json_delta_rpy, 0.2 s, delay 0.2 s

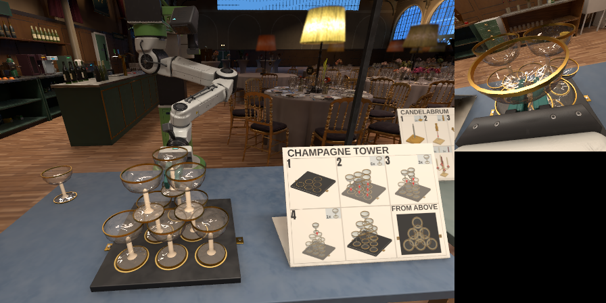R 952 159 178, 94 0 -34, 0 -100 0, 16. Base. Camera 1490 280 487, -92 5 -38, 6 100 -1

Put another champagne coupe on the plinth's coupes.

{"arm": {"position": {"x": 0.7, "y": -0.3, "z": -1.5}, "grip": 0.34}}
